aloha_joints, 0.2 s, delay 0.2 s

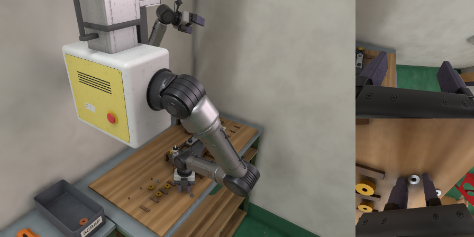R joints 21 29 -86 101 24 -75 46, 236 -93 28, 0 0 -100, 55 -84 0, 30. L joints 59 13 -17 109 34 -90 43, 624 128 691, 82 -42 -39, -20 -85 49, 94. Torso joints 634. Base. Camera -518 -653 972, 68 53 -51, 61 -79 -1
[1.031, 0.221, -0.294, 1.897, 0.590, -1.575, 0.752, 1.00, 0.371, 0.515, -1.496, 1.766, 0.425, -1.305, 0.803, 0.32, 0.634, 0.000, 0.000, 0.000]

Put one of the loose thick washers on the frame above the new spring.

[1.032, 0.221, -0.294, 1.897, 0.590, -1.575, 0.752, 1.00, 0.371, 0.515, -1.495, 1.764, 0.425, -1.304, 0.802, 0.13, 0.634, 0.000, 0.000, 0.000]
